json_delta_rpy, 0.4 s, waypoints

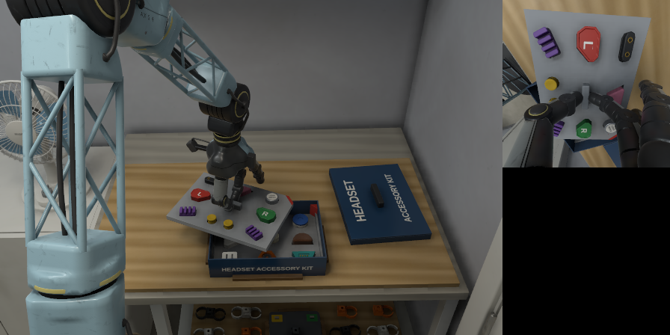R 574 -275 139, 1 0 -100, 79 -61 0, 8, tips 0 -18 175, 30 100 175, 0 13 178, -30 100 175. Base. Camera -302 -151 943, 77 -15 -63, -22 -98 -3

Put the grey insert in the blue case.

{"arm": {"position": {"x": -55.8, "y": -70.4, "z": -2.4}, "rotation": {"roll": -0.4, "pitch": 0.5, "yaw": 25.0}, "grip": 0.00, "thumb": {"thumb_x": 0.0, "thumb_y": 18.3, "thumb_z": -8.4}, "index": {"index_x": 0.0, "index_y": -0.3, "index_z": 0.1}, "middle": {"middle_x": 0.0, "middle_y": -28.2, "middle_z": -15.1}, "ring": {"ring_x": 0.0, "ring_y": -0.2, "ring_z": 0.1}}, "base": {"forward": 0.1, "left": 0.0, "turn_left": 0.0}}
